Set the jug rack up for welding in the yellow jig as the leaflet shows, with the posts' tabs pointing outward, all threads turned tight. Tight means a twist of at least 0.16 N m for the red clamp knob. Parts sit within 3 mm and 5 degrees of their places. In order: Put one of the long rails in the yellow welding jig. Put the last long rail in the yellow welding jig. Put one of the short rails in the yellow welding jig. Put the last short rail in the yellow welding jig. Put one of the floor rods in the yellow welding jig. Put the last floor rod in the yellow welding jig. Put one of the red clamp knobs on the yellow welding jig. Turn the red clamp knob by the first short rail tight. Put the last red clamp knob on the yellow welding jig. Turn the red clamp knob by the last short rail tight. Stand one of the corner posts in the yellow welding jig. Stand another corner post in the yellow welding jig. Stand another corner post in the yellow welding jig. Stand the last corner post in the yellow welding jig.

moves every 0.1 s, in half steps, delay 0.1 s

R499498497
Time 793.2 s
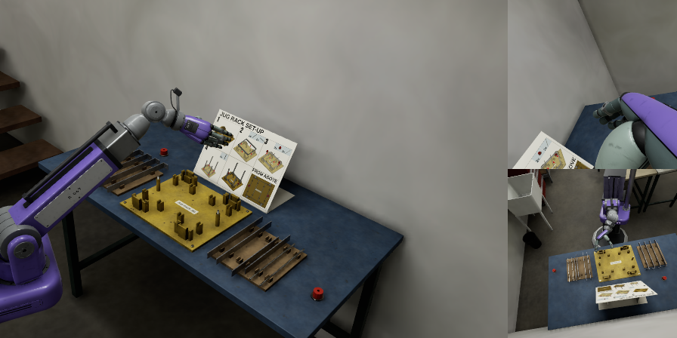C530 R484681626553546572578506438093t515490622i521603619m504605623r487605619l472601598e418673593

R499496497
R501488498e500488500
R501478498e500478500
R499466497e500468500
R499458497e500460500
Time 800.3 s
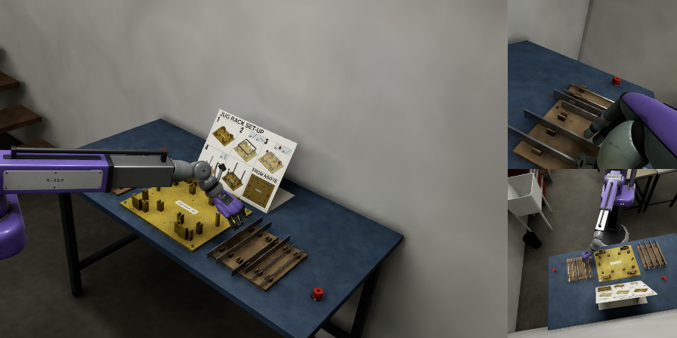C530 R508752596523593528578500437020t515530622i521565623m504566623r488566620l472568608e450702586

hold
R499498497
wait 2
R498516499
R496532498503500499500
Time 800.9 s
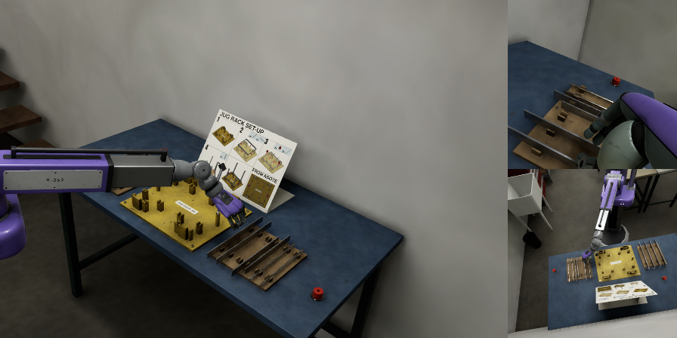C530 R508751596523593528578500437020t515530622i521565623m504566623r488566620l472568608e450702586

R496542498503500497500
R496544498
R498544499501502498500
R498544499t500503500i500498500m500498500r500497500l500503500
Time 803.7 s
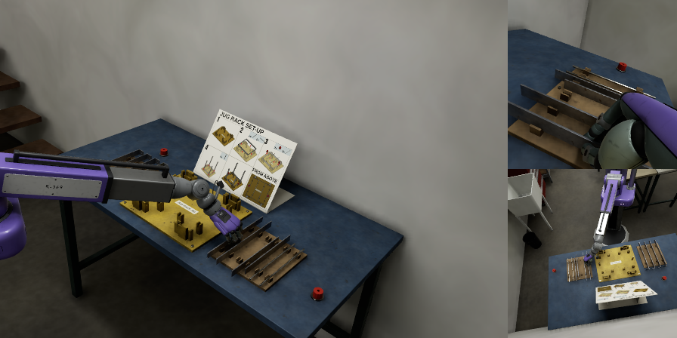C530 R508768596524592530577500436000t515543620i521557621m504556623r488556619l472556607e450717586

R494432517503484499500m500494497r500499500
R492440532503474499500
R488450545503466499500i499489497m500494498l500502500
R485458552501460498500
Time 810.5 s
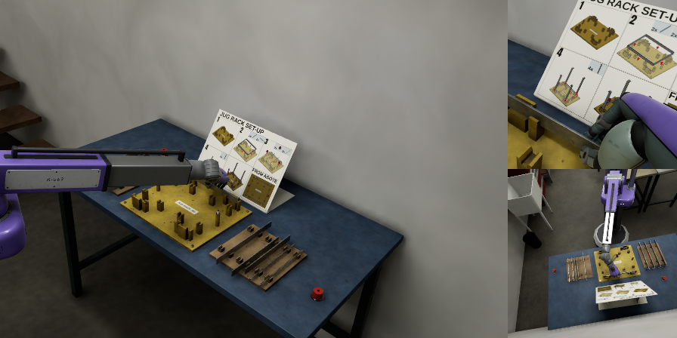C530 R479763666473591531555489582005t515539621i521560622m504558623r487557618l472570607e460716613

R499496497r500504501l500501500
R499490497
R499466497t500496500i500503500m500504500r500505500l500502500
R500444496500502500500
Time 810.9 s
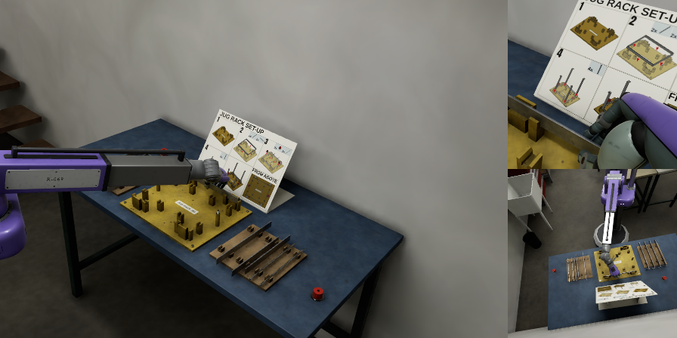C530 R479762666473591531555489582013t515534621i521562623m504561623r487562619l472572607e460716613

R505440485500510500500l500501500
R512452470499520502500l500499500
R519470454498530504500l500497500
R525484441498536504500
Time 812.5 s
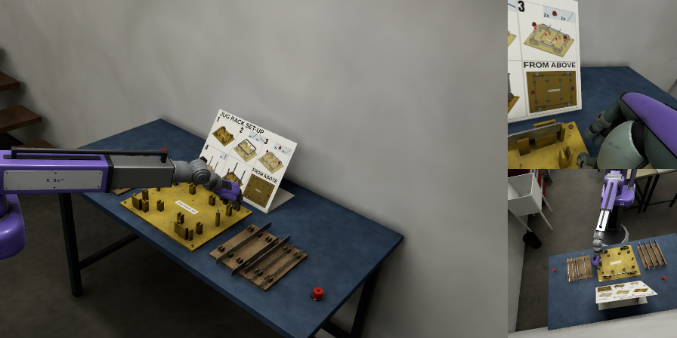C530 R500751623501591542600497505019t515531621i521565623m504565623r487566619l473567607e450704588

R530506430499542502500
R527506431497540503500
R528508429497540503500
R530508430499542502500
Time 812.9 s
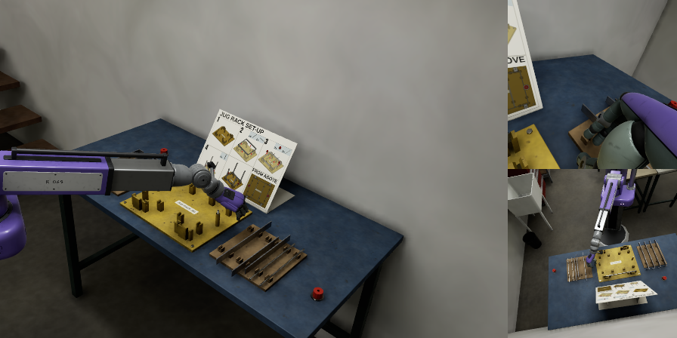C530 R506753610510591540597499478019t515531621i521565623m504565623r487566619l473567607e450704583

R529508432499542502500
R526510433499542502500
R525512437497540501500
R523516445497536501500
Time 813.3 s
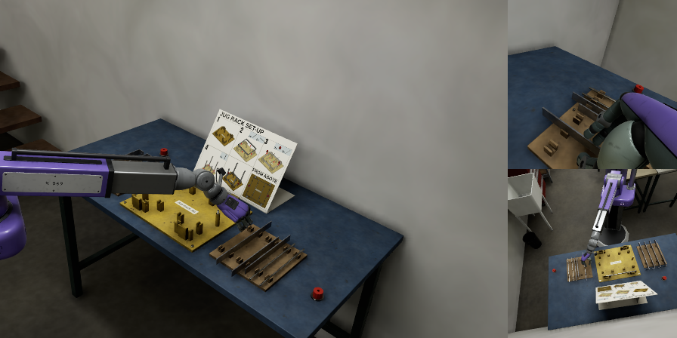C530 R513754596520591536587500451019t515531621i521565623m504565623r487566619l473567607e453705580

R517522459497528501500
R510526474499518502500
R503516488499510502500
hold
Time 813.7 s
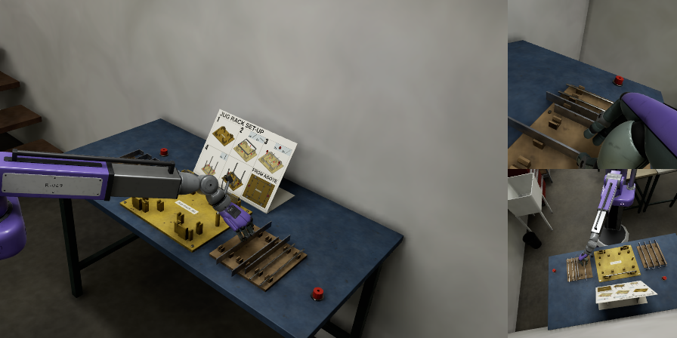C530 R516759589525592531578501437019t515531621i521565623m504565623r487566619l473567607e457708579

hold
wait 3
R500500500
hold
R498498499
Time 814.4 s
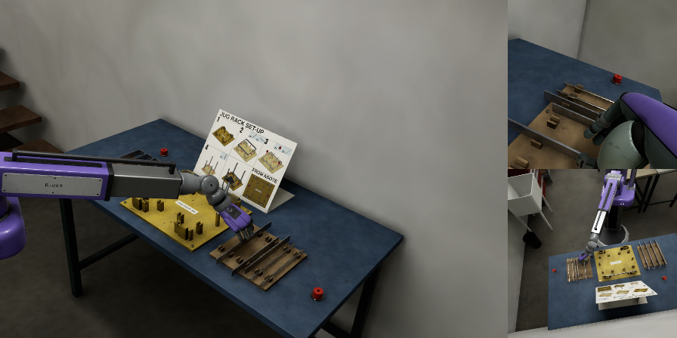C530 R516759589525592530577501436019t515531621i521565623m504565623r487566619l473567607e457709580

hold
R498498499
hold
R500510500
R501528498499498497500t500499501i500499500
R501540498t500502501i500494499m500496500r500497500l500496500
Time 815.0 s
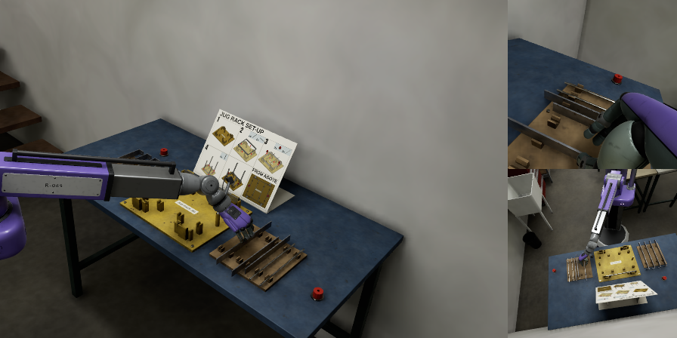C530 R516760589525592530577501436019t515531621i521565623m504565623r487566619l473567607e457710580

R501544498t500504500i500493499m500495500r500496500l500495500
R501532498t500505500m500495500r500496500
R499516497t500505500i500497499m500495500r500496500l500496500
Rt500504500r500496500
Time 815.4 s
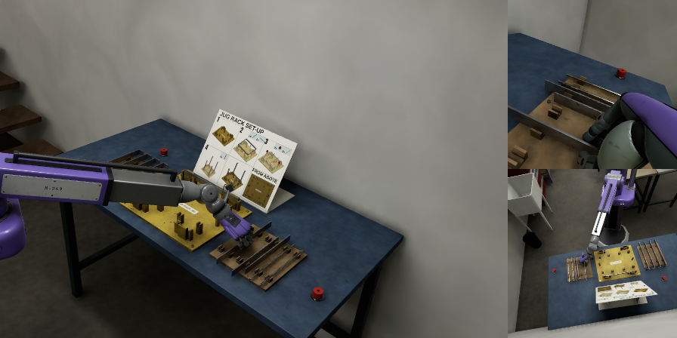C530 R516768589525592530578499437011t515533622i521559622m504561623r487562619l473563607e457717580

Rt500502499i500499500m500499500l500497500
Rt501507497i500495499m500499499r500498500
Rt500502500i500504501m500499500
Rt500502501i500501500m500496500r500496500l500497500
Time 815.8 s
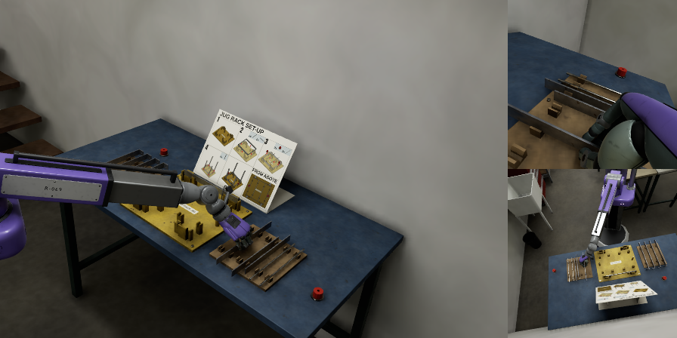C530 R516769589525592530578499437004t515538621i521556621m504558623r487558619l473560607e457717580

Rt499496501r500496500
Ri500501500m500495500r500496500l500497500
Rt500505498i500501500m500500499
Rt502514495i500496499m500498498
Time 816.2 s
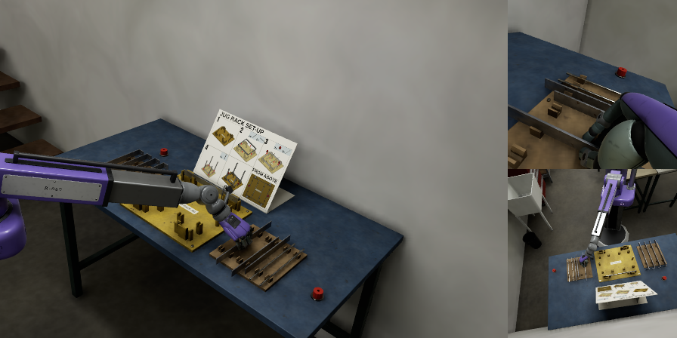C530 R516769589525592530578499437004t515537622i521558622m504554623r487555619l473557607e457717580

Rt503521491i499491498m501496497l500499500
Rt502517492m501494497r501496498
Rt502515493m501493497r501495498l500498500
Rt502516493i500492497m500492496
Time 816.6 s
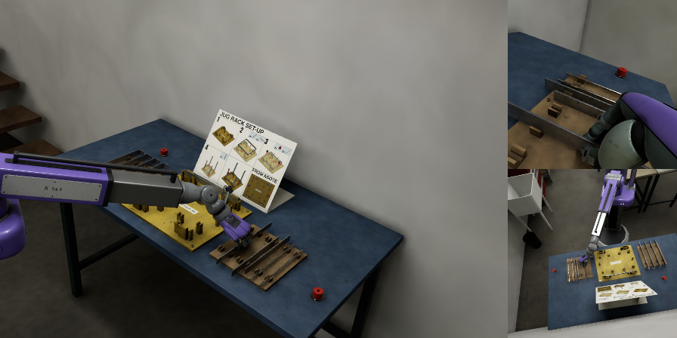C530 R516769589525592530578499437000t516543620i521557621m504555623r487555620l472556607e457717580

hold
Rm500492497l501498500
hold
hold
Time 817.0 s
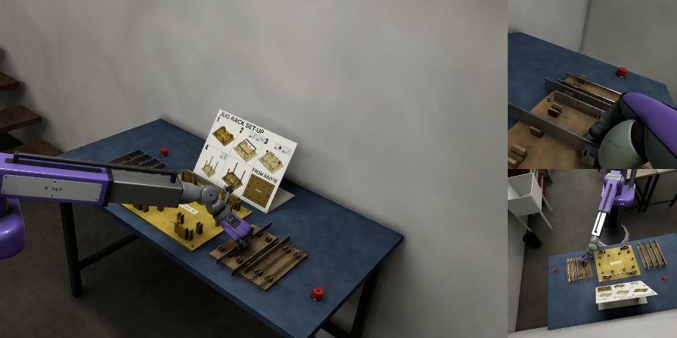C530 R516769589525592530578499437000t515542621i521556621m503555622r488554619l472555607e457718580

R498470499
R496442500500500500500
R485430504500492500500
R471438506502482501500
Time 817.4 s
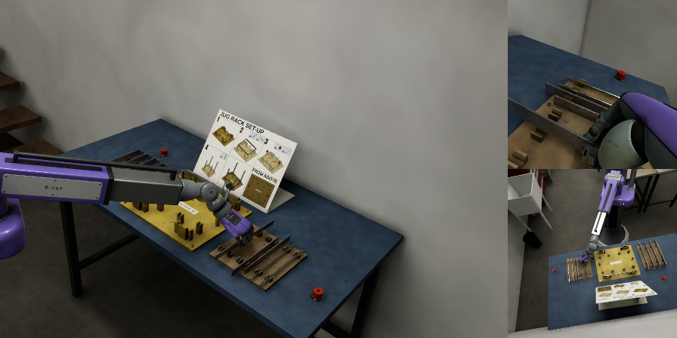C530 R516764589525592530578499437000t516542621i521557621m503554623r488552619l473554607e457713580

R457450513502470501500t500516493i499490497m501495497r500501500
R444458516500462500500
R438462520501460498500
R436466519503460499500
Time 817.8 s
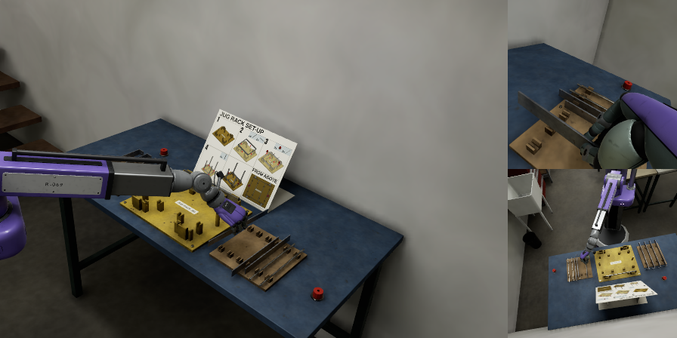C530 R508754592519592535588500452000t516543621i521558622m504554622r488551618l473553607e450704576

R435468521502458501500
R435472521502458501500
R435478523501460498500
R432484524501460498500
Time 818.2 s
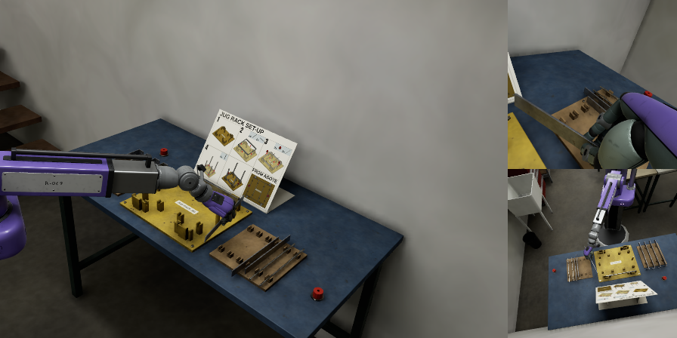C530 R495748597509592539598500478000t516543621i520557622m504554622r488552618l473553607e440699571

R432488524500458500500
R432492524500458500500
R432496524500458500500t499515493i500489497m500493497
R430500523502460501500
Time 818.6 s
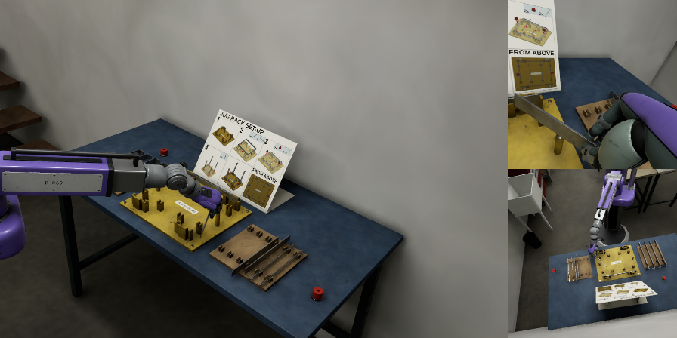C530 R482746602499592539600499506000t516543621i520557622m504554622r488552618l473553607e432697568

R433500522502460501500
R433502522500458500500
R432502524500458500500
R433502522502458501500
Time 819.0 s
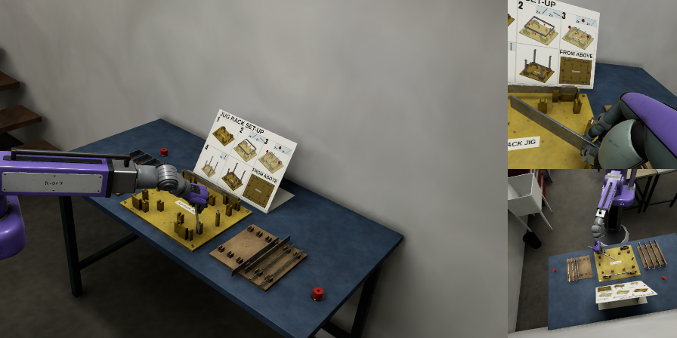C530 R468746607489592538594498533000t515542621i521556621m503554623r488553618l473553607e426697566

R433504522502458501500
R433504522501458498500
R432506524501458498500
R433508522502460501500
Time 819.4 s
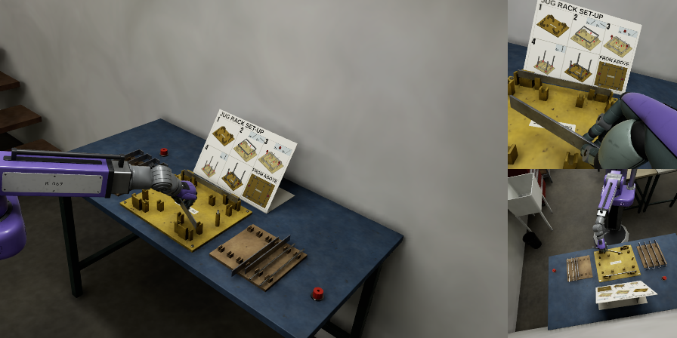C530 R454747611479592533581497558000t515542621i521556621m503554623r488553618l473553607e421698566

R438512520502462501500
R444514516502464501500
R459520512500472500500
R474526508500480500500
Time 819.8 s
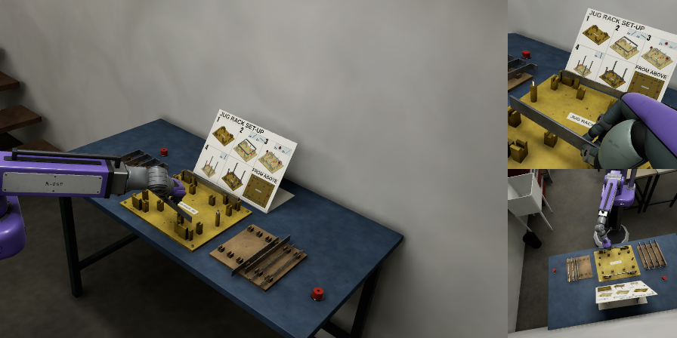C530 R442749615472592527563496577000t515542621i521556621m503554623r488553618l473553607e418700568

R488520503
hold
R499498497
hold
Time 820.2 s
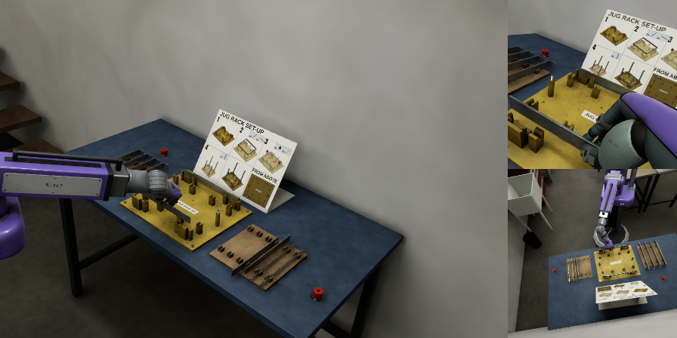C530 R438753617470592525556496583000t515542621i521556621m503554623r488553618l473553607e418703569

hold
R501500498503498499500
R501504498504498500500
R499508497506496501500
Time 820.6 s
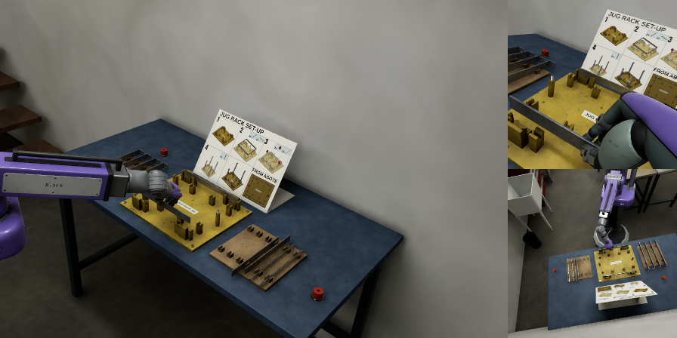C530 R438753617470592525556496583000t515542621i521556621m503554623r488553618l473553607e418704569

R499510497506496501500
R499508497
R501508498504498500500
R500508500
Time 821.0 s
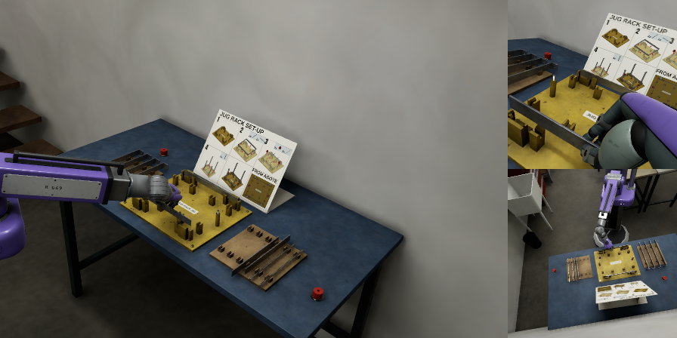C530 R438755616469591528554493584000t515542621i521556621m503554623r488553618l473553607e419707568

R498510499
R499510497
R499508497
R499508497t499516492i499492497m501494497r500498499
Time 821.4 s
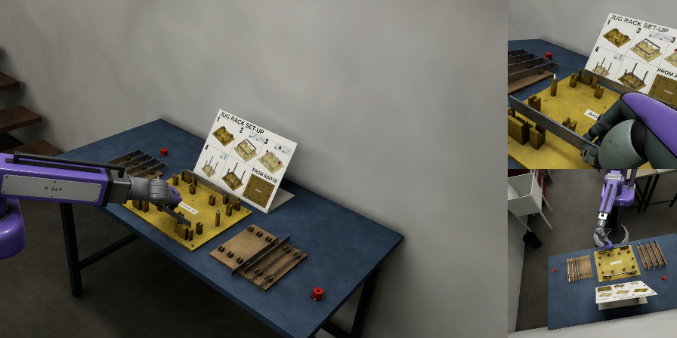C530 R438758617469591529553492584000t515542621i521556621m503554623r488553618l473553607e420709568

R497508497
R497508497
R499508497
R499508497
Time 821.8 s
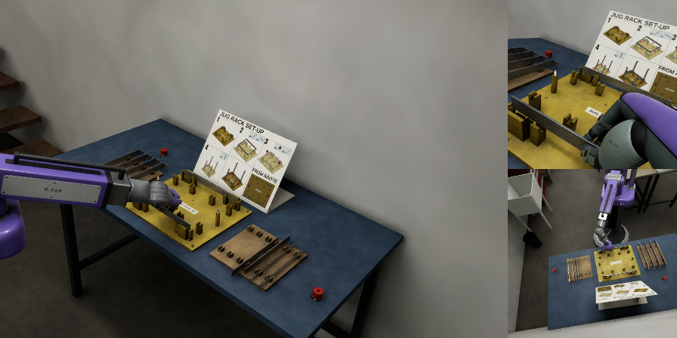C530 R438760616469591529554491584000t515542621i520556621m504554623r488552618l473553607e419711567

R499508497
R499508497
R499508497
R501506498
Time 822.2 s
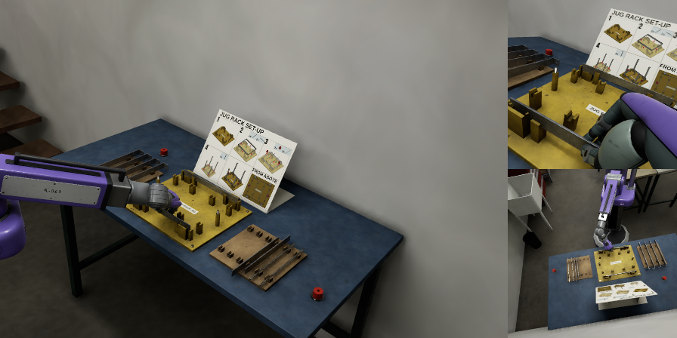C530 R438762616469591529553491584000t515542621i520556621m504554623r488552618l473553607e419712567

R501502498
hold
hold
Rt499508497i500496499m500497499r500499500
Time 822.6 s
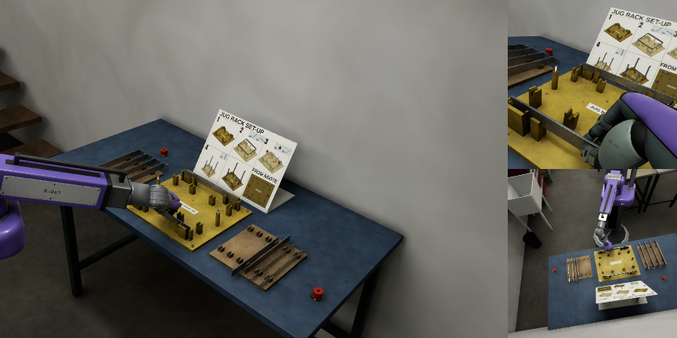C530 R438763616469591529554491584000t515542621i520556621m504554623r488552618l473553607e420713567

Rt500499500i500499500m500499500r500499500
Ri500501500m500501500r500501500l500501500
hold
Rt500500499i500501500m500502499r500502500l500502500
Rt500499500i500501501m500502500r500502500l500502500
